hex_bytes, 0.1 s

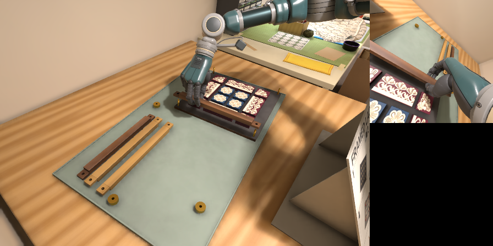R 60 444 620, 5 100 -3, -53 -1 -85, 16, tips 15 32 123, 23 63 125, 6 63 125, -10 42 56, -22 41 51. Base. Camera 522, 2 66 75, 100 -3 0

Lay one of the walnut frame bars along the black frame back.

8097F983380C7FA800FC3800800800800800800800800800800800800800800800800800800
